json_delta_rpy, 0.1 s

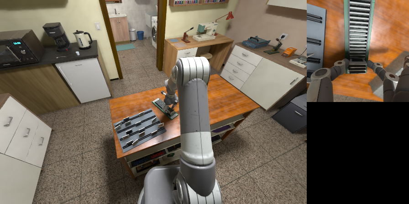R 646 -36 67, 6 -7 -100, 57 -81 10, 48, tips 0 -37 176, 30 126 156, 0 35 179, -30 126 156. Camera 20 151 832, 68 -5 -73, -7 -100 0

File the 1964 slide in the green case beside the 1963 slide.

{"arm": {"position": {"x": -0.4, "y": 0.1, "z": 8.8}, "grip": 0.36, "thumb": {"thumb_x": 0.0, "thumb_y": -1.8, "thumb_z": 0.0}, "middle": {"middle_x": 0.0, "middle_y": 1.5, "middle_z": 0.0}}}
